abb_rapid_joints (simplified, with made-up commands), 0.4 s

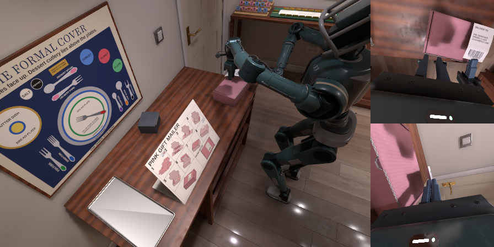R joints 87 32 -122 123 -19 -79 27, 509 -62 142, 96 25 -13, 13 1 99, 0. L joints 116 19 -115 80 118 -80 53, 516 89 209, 0 0 -100, 0 -100 0, 20. Torso joints 379. Base. Camera 78 1002 978, 45 -47 -76, -80 -59 -11
T_ROB_R: MoveAbsJ [86.9,32.4,-121.9,122.6,-18.8,-79.0,26.9], v10, fine, tool0;
T_ROB_R: g_MoveTo 0.1;
T_ROB_L: MoveAbsJ [116.3,19.2,-115.2,79.6,117.7,-80.5,52.7], v10, fine, tool0;
T_ROB_L: g_MoveTo 20.2;
Set_torso [379.0];
Set_base [0.0,0.0,0.0];

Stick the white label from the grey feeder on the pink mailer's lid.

T_ROB_R: MoveAbsJ [80.3,23.4,-120.9,117.5,-18.1,-83.7,27.3], v200, fine, tool0;
T_ROB_R: g_MoveTo 0.3;
T_ROB_L: MoveAbsJ [106.0,3.4,-115.0,54.4,117.0,-80.9,45.5], v300, fine, tool0;
Set_torso [379.9];
Set_base [0.0,0.1,0.0];
